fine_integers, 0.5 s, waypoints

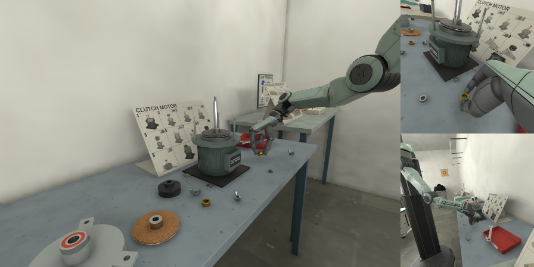R 396 468 49, -34 -7 -94, -21 98 0, 8, tips 20 36 148, 21 74 150, 9 53 76, -14 51 68. Base. Camera -434 366 337, 88 42 -24, 42 -91 -4
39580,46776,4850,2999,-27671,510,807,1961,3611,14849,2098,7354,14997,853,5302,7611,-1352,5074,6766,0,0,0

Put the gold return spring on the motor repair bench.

39962,46478,2247,2979,-27789,513,0,2049,4517,14626,2283,6293,14666,851,5303,7601,-1349,5077,6758,4,-1,-3
